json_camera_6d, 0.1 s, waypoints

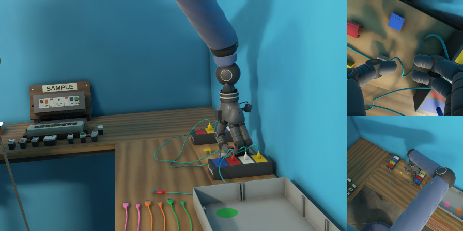R 187 125 1517, 7 97 23, 45 18 -88, 26, tips 0 -26 159, 15 23 160, -15 23 160. Base. Camera 537, -6 -97 -24
{"arm": {"position": [0.187, 0.125, 1.517], "rotation": [0.892, -0.166, 0.421, 0.447, 0.178, -0.877], "gripper": 0.026, "thumb": [0.000, -0.026, 0.159], "index": [0.015, 0.023, 0.160], "middle": [-0.015, 0.023, 0.160]}, "base": [0.000, 0.000, 0.000]}

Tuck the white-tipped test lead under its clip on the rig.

{"arm": {"position": [0.186, 0.112, 1.508], "rotation": [0.892, -0.166, 0.420, 0.446, 0.181, -0.876], "gripper": 0.029, "thumb": [0.000, -0.024, 0.160], "index": [0.015, 0.023, 0.160], "middle": [-0.015, 0.029, 0.161]}, "base": [0.000, 0.000, 0.000]}
